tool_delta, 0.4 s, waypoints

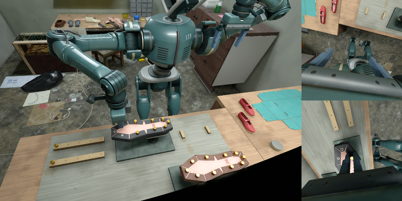R -88 490 322, 0 100 -1, -21 1 98, 10. L 357 280 624, 0 100 0, -98 0 -22, 110. Base. Camera 1541, 5 73 68, 100 -7 0

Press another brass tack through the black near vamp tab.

R500500501500500500512 L500500500 B500500500
